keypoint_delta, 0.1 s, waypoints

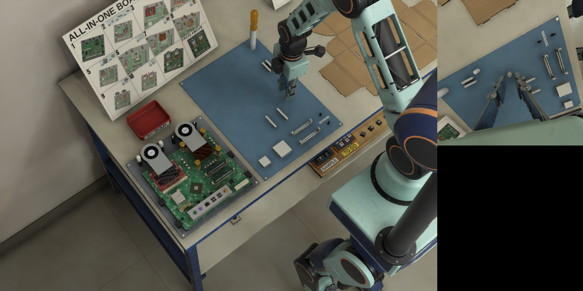R 173 1466 957, 1 100 0, 43 0 -90, 24. Base. Camera 1521, -2 88 47, 100 2 0

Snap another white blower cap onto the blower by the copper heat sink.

R500503500 B500500500
